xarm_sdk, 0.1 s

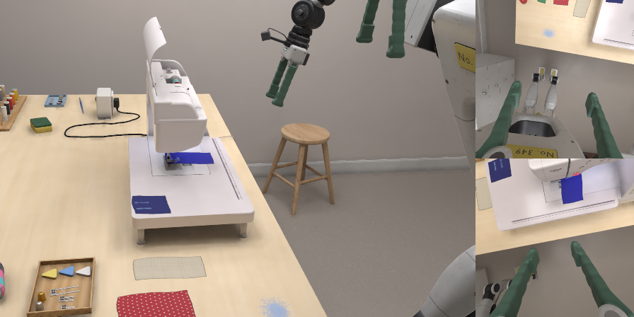R 408 -539 1074, 30 -1 -96, -3 -100 0, 64. L 349 -64 1328, 0 0 -100, 0 -100 0, 124. Camera 842 890 1517, -21 -89 -40, -98 20 6
right.set_servo_cartesian([407.8, -539.3, 1074.2, -179.9, -17.2, -1.9])
right.set_gripper_position(437)
left.set_servo_cartesian([349.3, -63.7, 1327.6, 180.0, 0.0, 0.0])
left.set_gripper_position(850)

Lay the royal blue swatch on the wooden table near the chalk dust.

right.set_servo_cartesian([432.2, -559.3, 1030.9, -180.1, -21.7, -2.3])
right.set_gripper_position(348)
left.set_servo_cartesian([349.0, -63.6, 1327.7, 180.0, 0.0, 0.0])
